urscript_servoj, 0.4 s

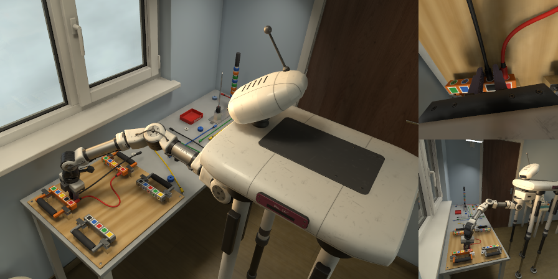R joints 6 98 -115 63 -78 66 145, 869 250 51, 14 1 -99, -99 1 -14, 21. Torso joints 580. Base. Camera -152 743 1155, 44 -67 -60, -80 -60 7
servoj([0.1077, 1.7050, -2.0041, 1.1075, -1.3611, 1.1595, 2.5370])
rq_move(206)
set_torso([0.580])
set_base([0.000, 0.000, 0.0000])

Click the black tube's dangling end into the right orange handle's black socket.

servoj([0.2628, 1.8311, -1.9391, 1.2897, -1.3116, 1.1946, 2.5366])
rq_move(176)
set_base([0.000, 0.000, 0.0005])
